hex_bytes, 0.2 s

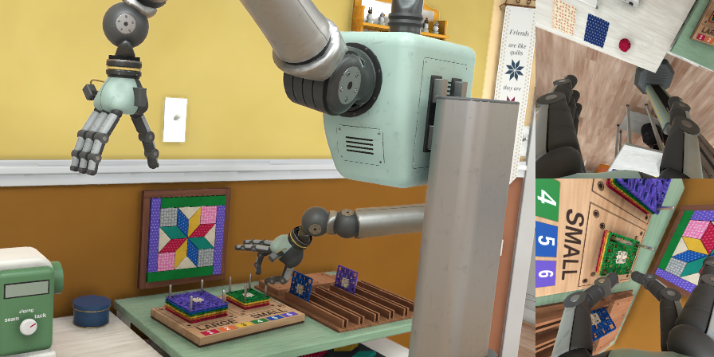R 30 514 1735, -52 76 39, -71 -63 30, 18, tips 0 -19 145, 23 102 129, 0 17 146, -23 102 129. L -247 151 1129, 0 100 0, 63 0 78, 126, tips 0 76 145, 23 -74 147, 0 -74 147, -23 -74 147. Base. Camera 635, 1 14 99, 100 -8 0

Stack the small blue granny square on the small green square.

7207DE7B48C38B4693D9F800800800800800800800800800800800800800800800800800800000800800800800800800800800800800800800800800800
